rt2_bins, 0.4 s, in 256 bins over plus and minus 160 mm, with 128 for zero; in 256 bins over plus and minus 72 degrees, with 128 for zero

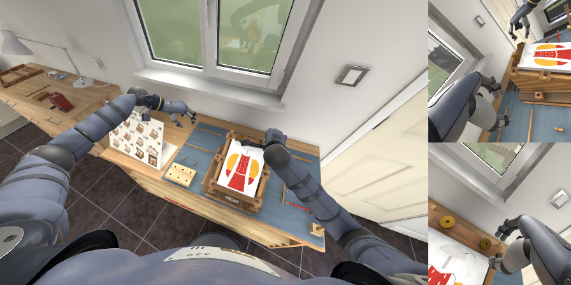R 539 -184 1052, 35 -9 -93, 89 -28 36, 41, tips 14 19 125, 23 75 125, 7 74 125, -10 40 63, -21 40 57. L 589 187 1086, 9 -25 -96, -32 91 -26, 40, tips 15 -19 125, 24 -74 126, 6 -75 125, -10 -40 66, -21 -39 59. Base. Head 6 52. Camera 125 9 1558, 61 6 -79, 11 -99 0

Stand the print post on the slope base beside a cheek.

0 85 78 136 142 150 130 148 128 128 128 128 127 128 128 128 128 128 128 130 128 128 129 128 128 128 128 128 128 149 128 128 128 128 128 128 128 128 128 128 128 128 128 128 128 128 128 128 128 128
